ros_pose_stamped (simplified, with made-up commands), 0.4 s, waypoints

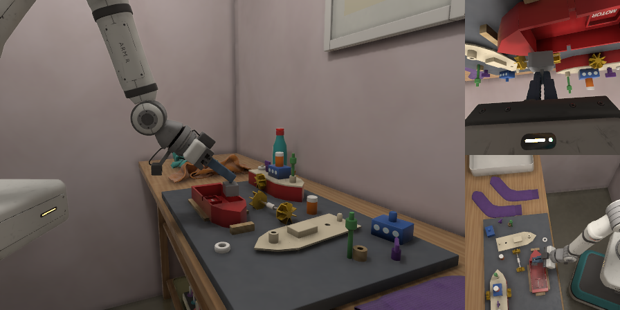R 537 241 122, 74 24 -64, -31 95 0, 5. Camera 612 -436 290, -10 98 -17, 100 9 -2
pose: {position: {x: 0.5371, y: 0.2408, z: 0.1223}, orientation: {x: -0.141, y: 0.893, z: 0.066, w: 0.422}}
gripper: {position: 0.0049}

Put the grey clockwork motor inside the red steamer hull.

pose: {position: {x: 0.4843, y: 0.3212, z: 0.1023}, orientation: {x: -0.206, y: 0.880, z: 0.096, w: 0.416}}
gripper: {position: 0.0000}
